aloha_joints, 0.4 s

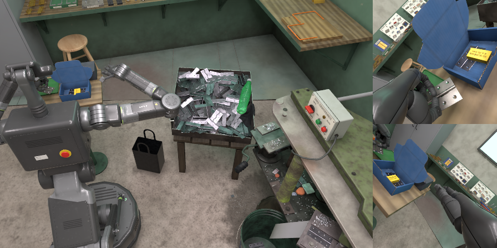R joints 33 83 -12 135 70 -59 32, 430 -277 967, 24 9 -97, 91 33 26, 29, tips 56 104 74, 27 143 97, 5 153 102, -17 142 102, -40 122 85. L joints 58 33 -35 106 49 -89 18, 547 151 894, 2 -1 -100, -89 45 -2, 0, tips 17 -36 106, 19 -54 108, 6 -45 63, -10 -43 56, -22 -42 51. Torso joints 210. Base. Camera -900 -457 2017, 66 -11 -74, -19 -98 -2
[1.018, 0.571, -0.604, 1.855, 0.855, -1.560, 0.310, 0.00, 0.017, -0.036, 0.106, 0.019, -0.054, 0.108, 0.006, -0.045, 0.063, -0.010, -0.043, 0.056, -0.022, -0.042, 0.051, 0.580, 1.443, -0.211, 2.360, 1.217, -1.027, 0.564, 0.31, 0.056, 0.104, 0.074, 0.027, 0.143, 0.097, 0.005, 0.153, 0.102, -0.017, 0.142, 0.102, -0.040, 0.122, 0.085, 0.210, 0.000, 0.000, 0.000]

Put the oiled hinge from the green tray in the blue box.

[1.061, 0.421, -0.705, 1.870, 0.652, -1.672, 0.572, 0.00, 0.018, -0.044, 0.102, 0.020, -0.046, 0.103, 0.006, -0.045, 0.063, -0.010, -0.043, 0.056, -0.021, -0.041, 0.051, 0.579, 1.444, -0.211, 2.360, 1.217, -1.026, 0.565, 0.31, 0.055, 0.104, 0.074, 0.027, 0.143, 0.097, 0.005, 0.154, 0.101, -0.018, 0.144, 0.098, -0.040, 0.122, 0.086, 0.210, 0.000, 0.000, 0.000]
